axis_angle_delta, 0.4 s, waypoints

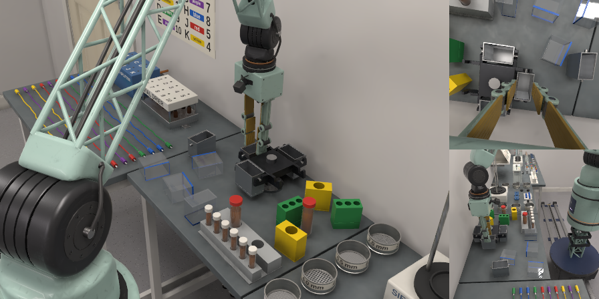R 721 388 109, 0 0 -100, -1 100 0, 43. Camera -90 -620 913, 48 69 -54, 82 -57 1

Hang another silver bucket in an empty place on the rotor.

position: 0.0 0.0 0.1; rotation: -0.58 0.11 -0.81 0.6; gripper: 5.8
